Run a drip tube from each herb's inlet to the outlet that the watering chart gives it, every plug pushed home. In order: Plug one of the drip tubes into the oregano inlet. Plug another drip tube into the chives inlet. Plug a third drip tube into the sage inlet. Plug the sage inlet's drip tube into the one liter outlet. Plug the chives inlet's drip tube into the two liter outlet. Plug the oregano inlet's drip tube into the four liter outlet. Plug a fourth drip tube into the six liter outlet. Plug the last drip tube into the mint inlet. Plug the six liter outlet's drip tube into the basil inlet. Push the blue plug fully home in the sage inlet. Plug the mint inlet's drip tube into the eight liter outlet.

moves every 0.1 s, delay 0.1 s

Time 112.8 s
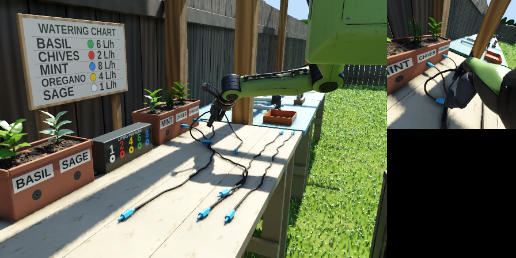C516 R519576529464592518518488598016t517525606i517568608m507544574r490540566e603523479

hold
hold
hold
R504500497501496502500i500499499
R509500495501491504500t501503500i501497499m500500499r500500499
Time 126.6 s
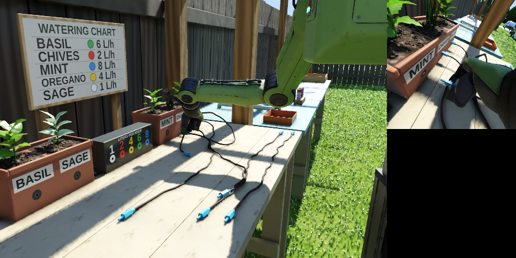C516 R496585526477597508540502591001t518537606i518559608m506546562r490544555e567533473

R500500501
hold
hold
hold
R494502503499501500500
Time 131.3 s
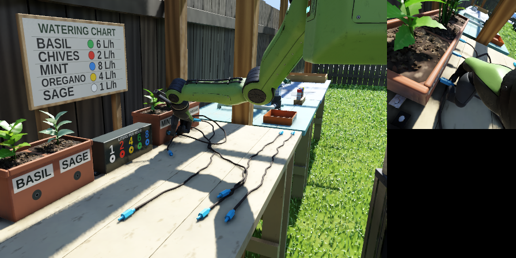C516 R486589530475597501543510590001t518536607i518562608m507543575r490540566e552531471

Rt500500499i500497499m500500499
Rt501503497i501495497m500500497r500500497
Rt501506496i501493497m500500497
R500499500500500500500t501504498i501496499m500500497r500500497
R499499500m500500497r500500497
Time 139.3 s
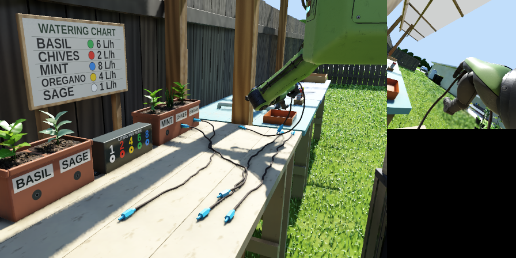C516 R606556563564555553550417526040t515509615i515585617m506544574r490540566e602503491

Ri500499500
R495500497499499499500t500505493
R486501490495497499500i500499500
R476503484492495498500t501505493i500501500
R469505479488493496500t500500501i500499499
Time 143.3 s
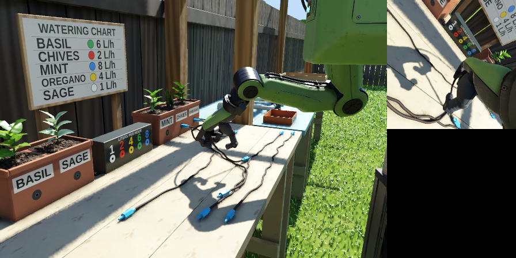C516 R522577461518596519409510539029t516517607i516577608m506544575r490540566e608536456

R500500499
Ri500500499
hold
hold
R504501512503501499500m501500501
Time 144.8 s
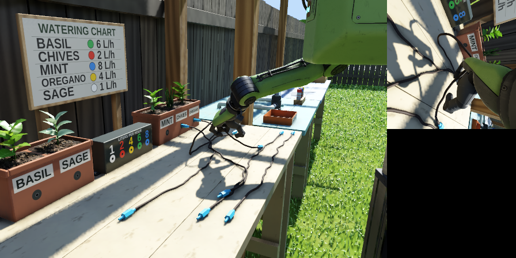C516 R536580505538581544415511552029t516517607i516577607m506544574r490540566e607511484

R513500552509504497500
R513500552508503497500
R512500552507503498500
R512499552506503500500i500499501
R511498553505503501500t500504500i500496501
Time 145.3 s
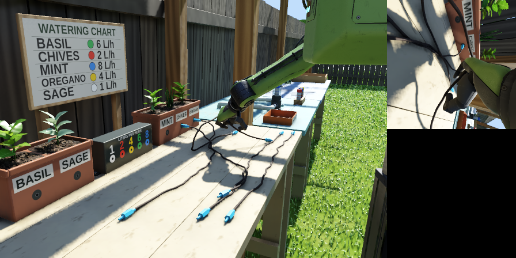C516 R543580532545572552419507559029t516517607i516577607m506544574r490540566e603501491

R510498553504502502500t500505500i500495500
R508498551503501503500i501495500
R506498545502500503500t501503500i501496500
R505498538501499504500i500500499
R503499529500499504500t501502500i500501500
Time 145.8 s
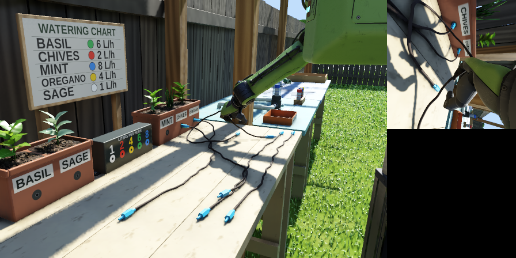C516 R548580558543571556421500561020t517522607i517571608m506544574r490540566e600498494

R501498522500499503500t500502500
R500499512t499500499i500496499m500500499
R499498505t500501500i500497500m500500499
Rt500502499i500497499
Rt500501500i500501500m500500501
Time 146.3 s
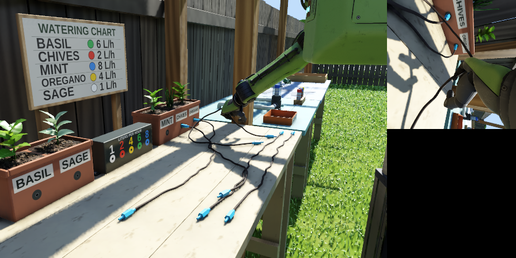C516 R549580566540573556420497560018t517524606i517570607m506544574r490540566e599499493

Ri500500501m500500501
Ri500500501
R500499500500500500500
R499499499
hold
hold
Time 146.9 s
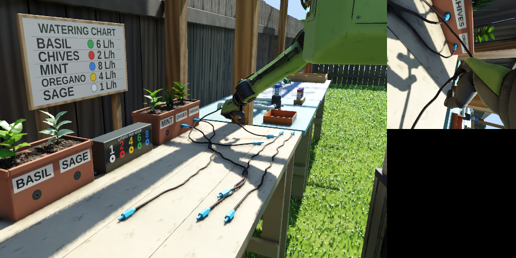C516 R549580566540573556420497560017t517525606i517570608m506544575r490540566e599499494

Ri500499499
hold
R494499493
R484498480500499499500
R475496469500499498500
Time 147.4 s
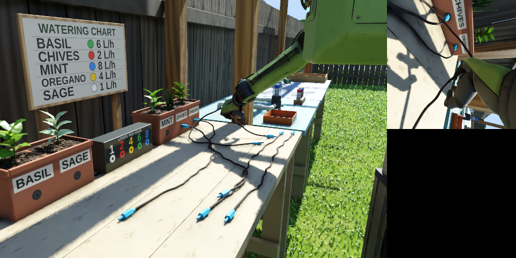C516 R548580565540573556420497560017t517525606i517569607m506544575r490540566e599499494

R470495462
R468494459498500500500
R467495456497499502500
R465495453496499503500
R463495451494499504500
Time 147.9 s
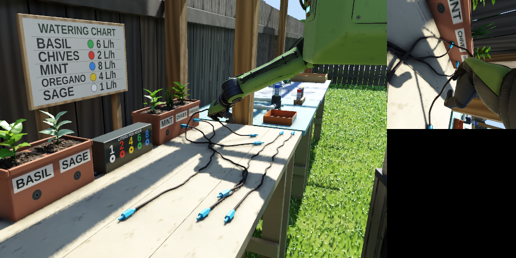C516 R534578548540573556419499559017t517525606i517569607m506544575r490540566e597506491

R462494448493499504500i499500501
R462494446492498504500m500500499
R462495444491497505500
R464496442490496505500
R466497440489494505500
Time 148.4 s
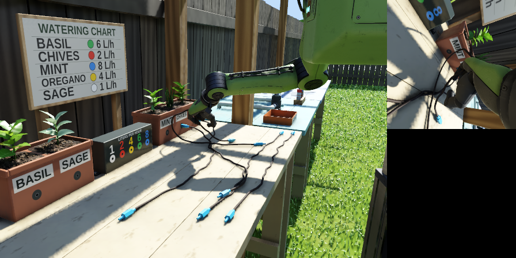C516 R512575518531583546417500556017t517525606i517570608m506544574r490540566e591524480

R468498439489492505500
R471498439489491505500i500499499m500500501
R474499439489491506500
R478500440489491506500
R481501443490490506500
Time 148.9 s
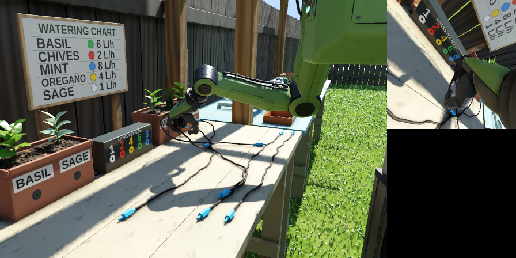C516 R497573489519592534411502545017t517525606i517569608m506543574r490540566e582540463

R484502448491491506500
R487503454491493507500
R490503462492495507500
R493503471493497507500
R496502481495499506500
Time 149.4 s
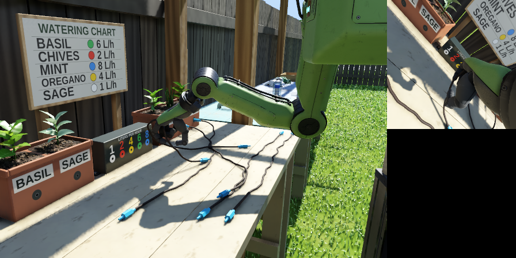C516 R487574462504598520405498532017t517525606i517569607m506543574r490540566e579549444

R498501491
Rm501500500
hold
hold
hold
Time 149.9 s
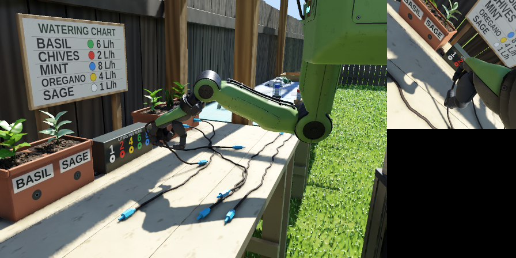C516 R486575455498599514405493530017t517525606i517569607m507544574r490540566e580550440

Ri499500500m499500500
R501501500
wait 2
Ri499500500
hold
R501499502
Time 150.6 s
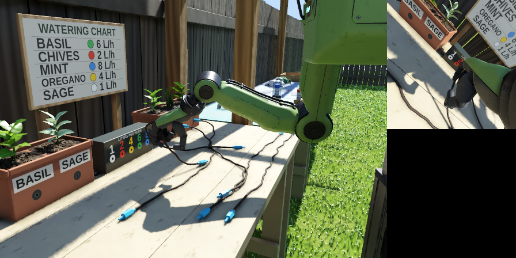C516 R486575455498599514405493530017t517525606i517569608m506543574r490540566e581550440

R502498509502502499500
R504496518503504498500
R505495524503505497500
R507494527504506496500
R507494530504507496500
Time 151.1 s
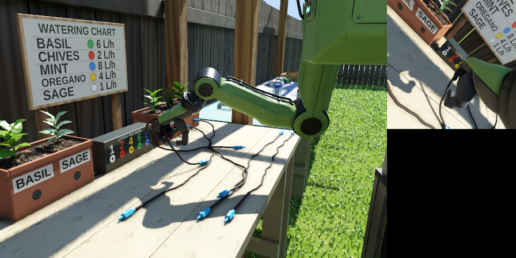C516 R488574463502598518407495535017t517525606i517569608m506543574r490540566e581549446

R508494533505508497500m500501499
R509494535505509497500
R510495537505510497500
R510498538505510498500
R511500538505510499500m500499501
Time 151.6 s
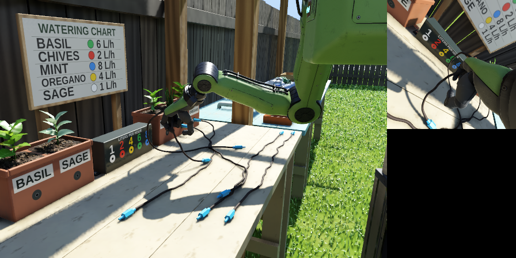C516 R493571481511596525413497550017t517525606i517570608m506544573r490540566e581542460

R513503538504511499500
R514506538504511500500
R515509537503510501500
R517512535503510501500
R519514532502510501500
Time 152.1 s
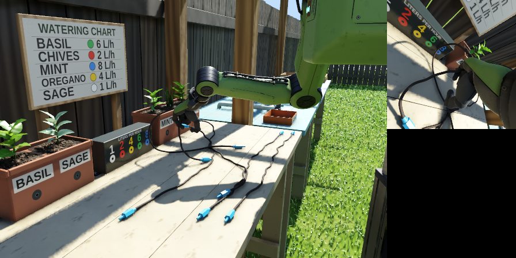C516 R500574501516594529424493565017t517525606i517570608m506543574r490540566e585534471

R521515530502509501500
R523516527501509500500
R526516523501509498500
R528515519501509496500
R529513516501509495500
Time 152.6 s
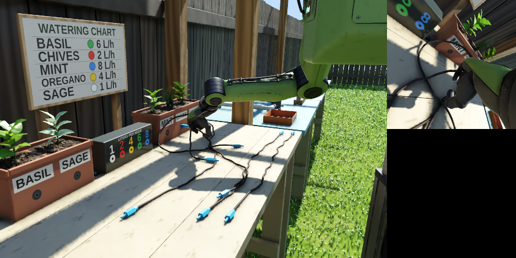C516 R512583515522594527436493577017t517525606i517570608m506543574r490540566e591528477

R530507513502508494500
R531503510503508492500
R531501506502507491500
R530503502502507491500
R531505499501507492500
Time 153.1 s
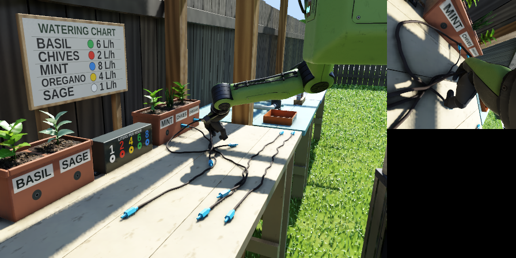C516 R529586520538589526447497585017t517525606i517570608m506543574r490540566e595524479

R529507497500506492500
R518504498500504495500
R506501499
hold
hold
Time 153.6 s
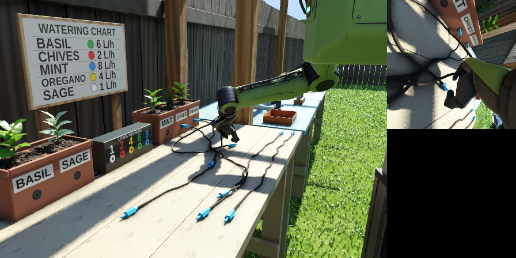C516 R539588519547585523454501589017t517525606i517570608m506543574r490540566e598523479

R500500500
Rt501501500i500498500
R501501500500497501500t500502499i500498499
R502503501500493503500t500501500i500499500
R503506502499490504500t500503499i500497499m500500499
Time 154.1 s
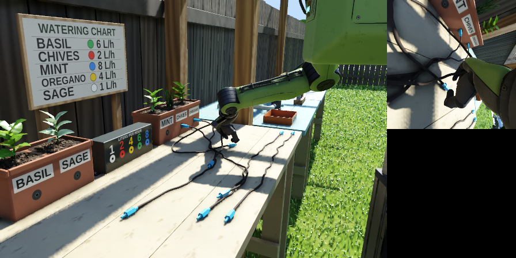C516 R539589519545586525451501587015t517526606i517568607m506543574r490540566e599522479

R504508501499489504500t501506499i501494498m500500497r500500497
R504509501498490503500t500499500i500501500m500500499r500500499
R502509501498492503500t500498501i500502501m500500501r500500501
R501508501498494502500i499503502m500500503
R501507500498495502500t500500501i500500501
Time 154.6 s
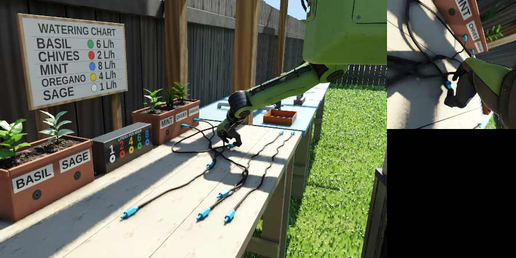C516 R540593520536589529437500578014t517527606i517568607m506543574r490540565e605516482

R501506499t500502499i500497499m500501500
R500505500499499501500t500501500i500499500
R499503500t500504499i500496499m500500499
R500501500t501510497i502490496m500500497r500500497
Rt502515494i503486493
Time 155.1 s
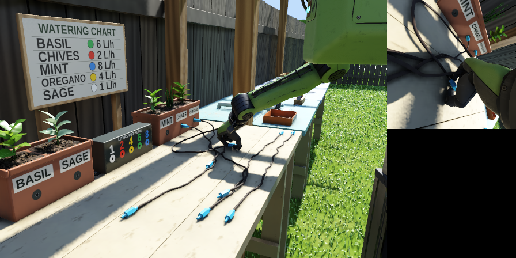C516 R540596520533590528435500576010t517530606i518565607m506544574r490540566e606516481

Rt502516493i503485493m500500497r500500497
Rt502516492i502485493m500500497r500500497
R498495496501499498500t502516492i502484492m500500497
R495490491502497494500t502519489i502481489m500500497r500500497
R490484485502495490500t503520487i502479487m500500497r500501497
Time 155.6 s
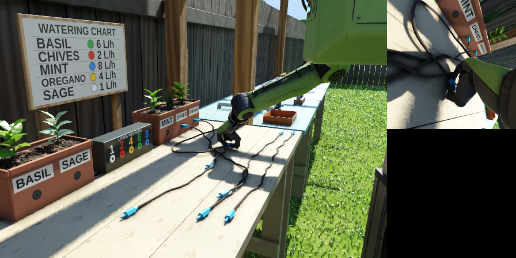C516 R540595519534589529434501575000t518538604i521560606m506544568r490540561e606516481

R486480479502492487500t503520486i503478486m500500497
R483480474501490486500t502521486m500500497r500501497
R481482472499488487500t502521486m500500497r500501498
R479485471497486488500
R477487471496485489500
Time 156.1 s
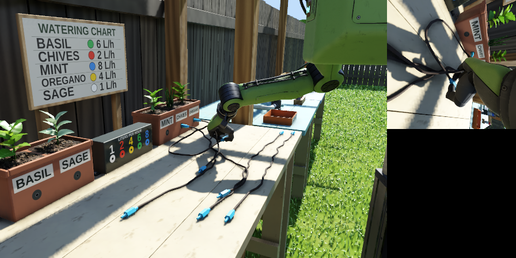C516 R532585508547580537423516562000t519539605i518560607m506544564r490542557e601523477

R476489470496484490500t502521485i505477485m500501499r500501499
R476491470495483491500
R475493470495483492500
R475493471495483493500
R474494470494483494500
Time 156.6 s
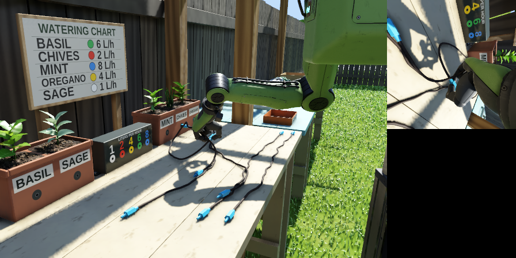C516 R519579492548575545413534535000t519538605i518560607m506545562r490543556e592535468

R474495470494483494500
R474496471494483494500
R473496471494483495500
R473497471494482495500
R474497472495482496500
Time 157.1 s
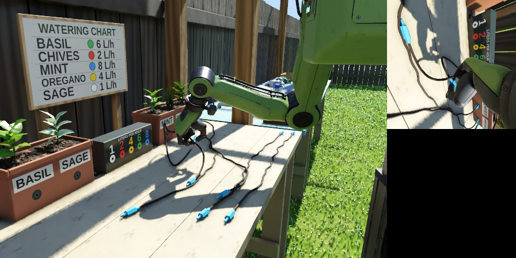C516 R505577478540576552411545503000t519538605i518560607m506545562r490543556e578545454

R474498473495482496500
R473498473495482496500
R473498473495482496500
R473499474496482496500
R474500475496482496500
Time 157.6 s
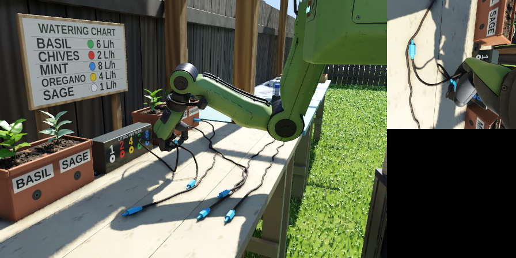C516 R491576464528578557419551471000t519538605i518560607m506545562r490543556e564550441

R474500476496482496500
R473500476497482497500
R471501476497481497500
R470502476497481497500
R468502477497482497500
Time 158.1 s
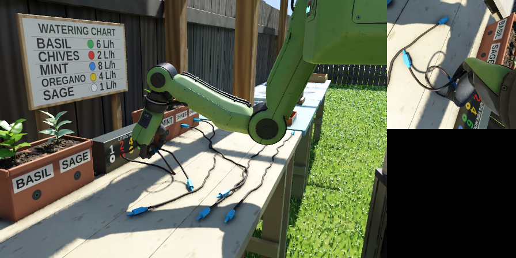C516 R476576452514580559437553443000t519538605i518560607m506545562r490543556e549549430

R466503478497483497500
R464505479498484498500
R466505482498486499500
R470505486499490499500
R480503491499494500500
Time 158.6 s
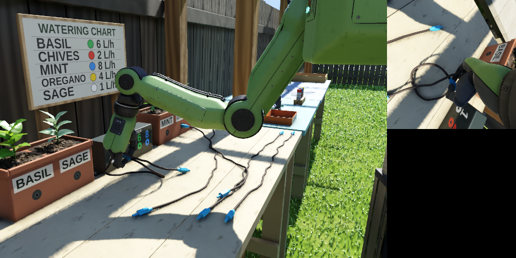C516 R457578442501582558459553426000t519538605i518560607m506545562r490543556e534543423

hold
R499500498
hold
hold
hold
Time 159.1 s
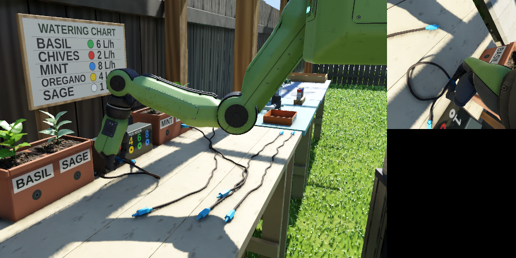C516 R454579441498582557461552424000t519538605i518560607m506545562r490543556e529541422

hold
R499500499
hold
R500500499
hold
hold
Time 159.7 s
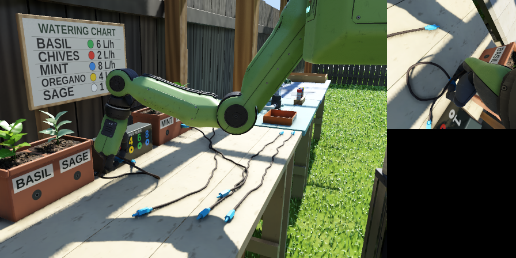C516 R453579440498582557461552424000t519538605i518560607m506545562r490543556e529541422

B499500502
B495500512
B489500529
R500499498 B485499541
B485499540
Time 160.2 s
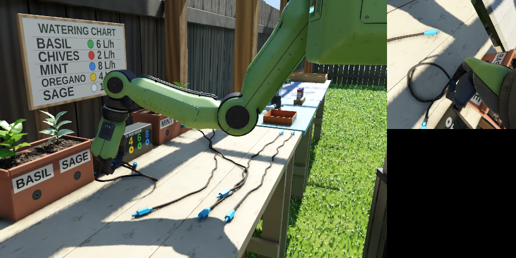C516 R453580433496582557466552422000t519538605i518560607m506545562r490543556e530541420

B490500525
hold
R499502503
hold
hold
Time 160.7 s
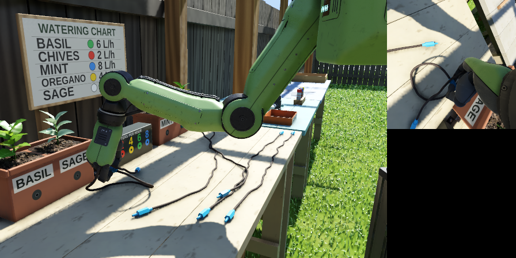C516 R453580425492582557470552420000t519538605i518560607m506545562r490543556e530541415

R501498498
hold
hold
hold
hold
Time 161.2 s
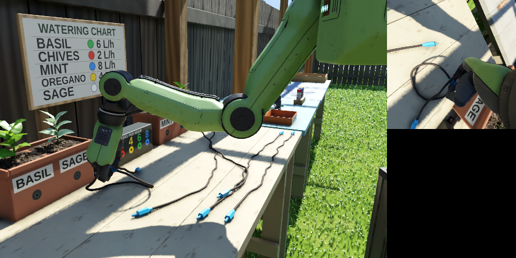C516 R453579424492582557470552420000t519538605i518560607m506545562r490543556e530541415

R499501500
R492506501501498501500
R483512503502495502500
R477515504502494503500
R476514504503494503500
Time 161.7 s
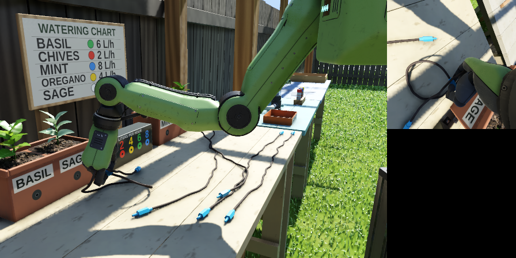C516 R448583425488581558473553420000t519538605i518560607m506545562r490543556e528540415

R480511504502494503500
R483507504502496503500
R486504503501497502500
R489503503501498501500
R494501502
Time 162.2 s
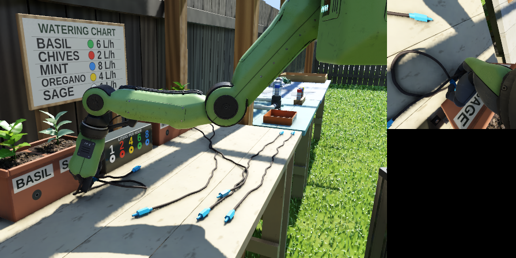C516 R438587428481578559477555420000t519538605i518560607m506545562r490543556e522535417

hold
hold
hold
hold
hold
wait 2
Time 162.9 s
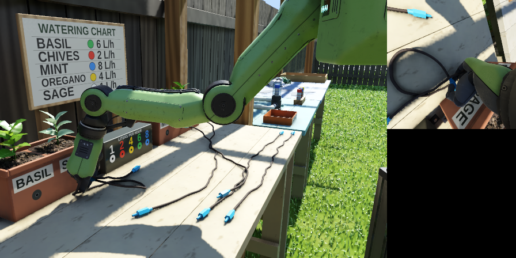C516 R437587428480578560477555420000t519538605i518560607m506545562r490543556e520534417

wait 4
R496500501
R492500503501500500500
R491500504
R492500503
R494500503
R495499502
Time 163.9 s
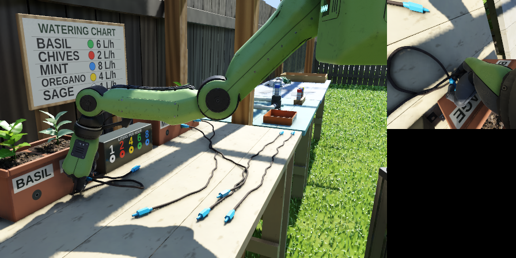C516 R434587430480577560477556420000t519538605i518560607m506545562r490543556e517531418

R496499501501498502500
R496498502501497504500
R496498502502497505500
R496498502501497505500
R495498502
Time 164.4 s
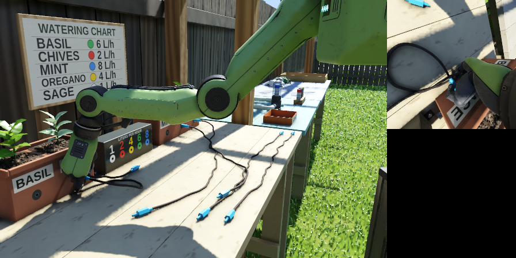C516 R433587431476576561478556421000t520539605i518560608m506545562r490543556e518531418

R496498502
R496497501500500501500
hold
R497498501
hold
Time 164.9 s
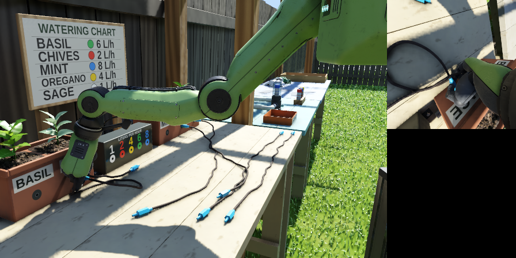C516 R432587431473575561478557421000t520539605i518560608m506545562r490543556e518531418

hold
R498499501t500515490i503482489m500499503r500499502
R499500501500500500500t499503498i501494497m500498507r500499505
Rt498493502i499503500m500500508r500498509
R499500500t498492503i499504501m500501508r500498508
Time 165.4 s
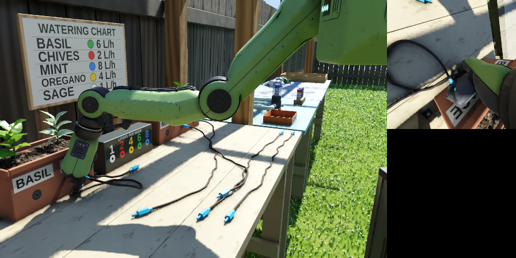C516 R432587431473575561478557421000t520537605i519560608m506544566r490542558e518532418

Rt498492503i499504501m500501507r500499505
R501500499t499496500i499503500
R504500497498504502500t500500499m500500504r500500501
R507501495496508504500t500506499i500496500m500500501
R509501494496510504500m500499499
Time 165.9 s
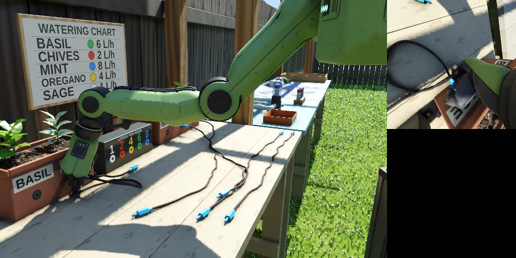C516 R432587431473575561475556421010t517529607i518565608m506544576r490540566e519532418

R509500495496509504500i501495500
R506500497497506503500i500501500m500500498
R502500499
R498499500t500501500
R497500501t500502500
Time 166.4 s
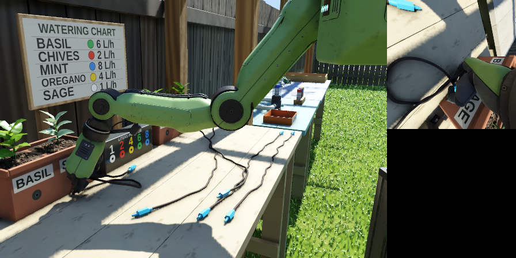C516 R436588429477577559462549422003t517535607i518562608m506544574r490540566e525537417

R497500501t500502500
Rt500501500
Rt500500499i500497499r500500499
Rt500502497i501495497m500500497r500500497
R500500500t500505496i501493496
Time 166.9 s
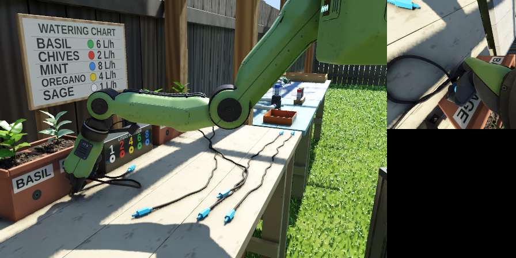C516 R435587429477577560462549422001t518537607i518562608m506544574r490540566e524536417

R500499501i501494497m500500497r500500497
R500499502500500500500t500502500i500498500m500500497r500500497
R498498502t500500501m500500497r500500497
R496498503501500500500t500501500m500500497r500500497
R494498504t500502499i500497499m500500497r500501497
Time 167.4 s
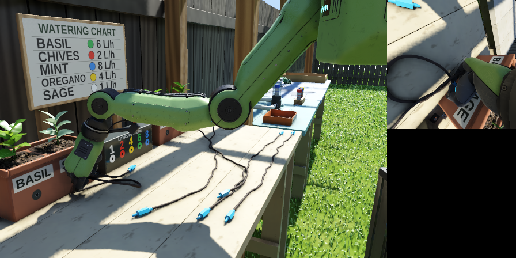C516 R435587429477577560463550422000t518538605i519558606m506544569r490540561e524536417

R492497505t500503498i500496499m500500497
R491497505t500504498m500500497r500501498
R489496506i501495499m500500497r500501498
Rm500501498
R489496506r500501499
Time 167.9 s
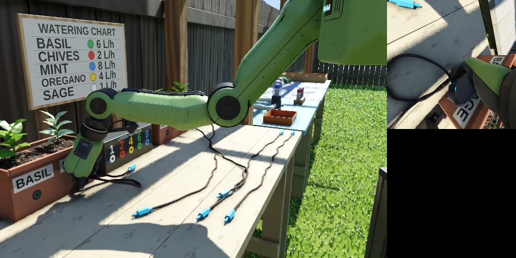C516 R435587430477577560464551422000t519539604i519557605m506544565r490541557e522535418

hold
hold
R489497505
R489498505
R489498504
R488499504
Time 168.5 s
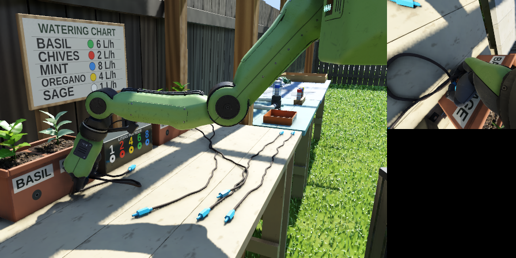C516 R434587430477576560464551422000t519539604i520557605m507545563r490543556e522535418

hold
R489499504
hold
hold
hold
